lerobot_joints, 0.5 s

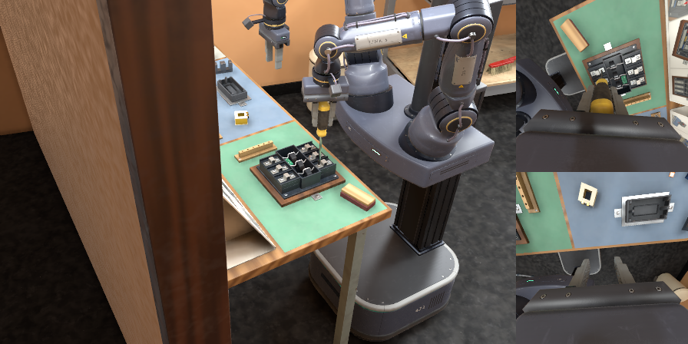R joints -46 -2 -48 114 -23 69 7, 339 -290 1028, 0 0 -100, 0 -100 0, 45. L joints -20 20 9 96 -21 76 101, 415 95 1061, 0 0 -100, 91 -42 0, 29. Torso joints 499. Base. Camera 1146 1091 1915, -36 -67 -64, -88 48 0
{"right_j1.pos": -46.2, "right_j2.pos": -2.5, "right_j3.pos": -47.8, "right_j4.pos": 114.0, "right_j5.pos": -23.4, "right_j6.pos": 68.8, "right_j7.pos": 7.0, "right_grip.pos": 41, "left_j1.pos": -20.1, "left_j2.pos": 20.2, "left_j3.pos": 8.9, "left_j4.pos": 95.6, "left_j5.pos": -21.4, "left_j6.pos": 75.6, "left_j7.pos": 101.2, "left_grip.pos": 26, "t1.pos": 499.3, "forward.pos": 0.0, "left.pos": 0.0, "turn_left.pos": 0.0}

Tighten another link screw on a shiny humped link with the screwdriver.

{"right_j1.pos": -46.3, "right_j2.pos": -2.5, "right_j3.pos": -47.8, "right_j4.pos": 113.9, "right_j5.pos": -23.4, "right_j6.pos": 69.0, "right_j7.pos": 7.0, "right_grip.pos": 41, "left_j1.pos": -12.8, "left_j2.pos": 20.6, "left_j3.pos": 17.7, "left_j4.pos": 96.1, "left_j5.pos": -24.0, "left_j6.pos": 76.1, "left_j7.pos": 42.9, "left_grip.pos": 0, "t1.pos": 498.9, "forward.pos": 0.0, "left.pos": 0.0, "turn_left.pos": 0.0}
